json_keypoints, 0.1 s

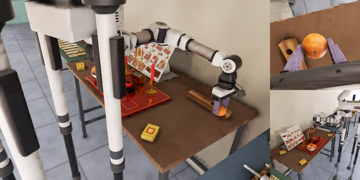R 592 -362 91, 0 -1 -100, -95 32 0, 52. Base. Camera -249 -523 631, 68 53 -50, 62 -79 1
{"arm": {"points": [591.8, -361.7, 210.6, 626.4, -373.8, 90.7, 557.9, -351.0, 90.4]}, "base": [0.0, 0.0, 0.000]}

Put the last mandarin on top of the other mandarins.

{"arm": {"points": [592.1, -361.7, 267.2, 624.8, -373.0, 147.3, 559.6, -351.3, 147.1]}, "base": [0.1, 0.2, 0.000]}
